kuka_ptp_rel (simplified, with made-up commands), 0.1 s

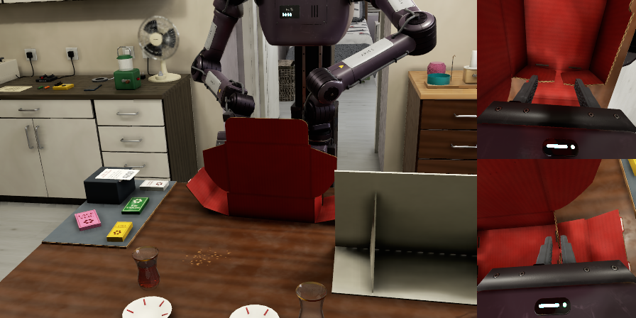R joints -3 28 -38 105 6 -58 38, 468 -128 103, 57 3 -82, 5 -100 -1, 15. L joints 65 27 -96 80 -69 -19 53, 451 115 87, 0 0 -100, -100 -4 0, 67. Torso joints 850. Base. Camera 1732 338 658, -88 -31 -35, -32 95 -5

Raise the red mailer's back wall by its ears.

R: PTP_REL {A1 -2.00, A2 -4.80, A3 8.74, A4 0.55, A5 -9.99, A6 -2.43, A7 0.50}
R: GRIP(46.8)
L: GRIP(66.8)
